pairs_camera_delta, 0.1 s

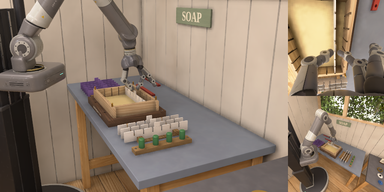R -47 -51 1615, 12 93 34, 92 -23 31, 9, tips 0 -19 175, 30 107 171, 0 14 178, -30 99 174. Base. Camera 575, -2 -95 -31

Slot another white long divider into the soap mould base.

position x=+8 y=-6 z=-37 rotation rx=+0.1 ry=+9.5 rz=+3.1 grip=+4 thumb thumb_x=+0 thumb_y=+0 thumb_z=+0 index index_x=+0 index_y=+10 index_z=-8 middle middle_x=+0 middle_y=+3 middle_z=+0 ring ring_x=+0 ring_y=+17 ring_z=-11 | base forward=+0 left=+0 turn_left=+0.0
